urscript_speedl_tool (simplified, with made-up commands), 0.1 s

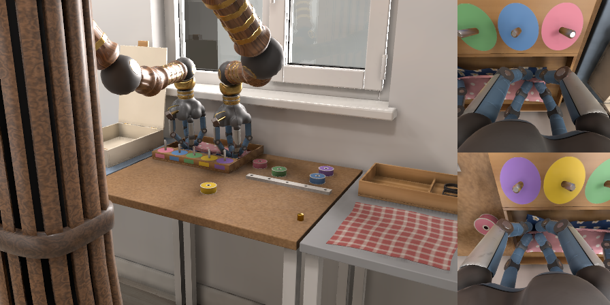R 14 525 1653, 4 100 7, -25 -5 97, 15, tips 0 -18 179, 18 0 178, 0 17 178, -18 0 179. L -149 524 1749, 4 100 6, -97 5 -25, 14, tips 0 17 178, 16 0 178, 0 -17 178, -16 0 178. Base. Camera 560, 0 30 95, 100 0 0

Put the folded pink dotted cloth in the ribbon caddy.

right: speedl(in_tool([0.031, -0.031, -0.011, 0.13, 0.17, 0.00]), a=5)
right: rq_move(221)
right: set_thumb([0.000, 0.000, 0.000])
right: set_index([0.000, 0.000, 0.000])
right: set_middle([0.000, 0.000, 0.000])
right: set_ring([0.000, 0.000, 0.000])
left: speedl(in_tool([0.032, 0.033, -0.012, -0.18, 0.13, 0.00]), a=5)
left: rq_move(221)
left: set_thumb([0.000, 0.000, 0.000])
left: set_index([0.000, 0.000, 0.000])
left: set_middle([0.000, 0.000, 0.000])
left: set_ring([0.000, 0.000, 0.000])
set_base([0.000, 0.000, 0.00])
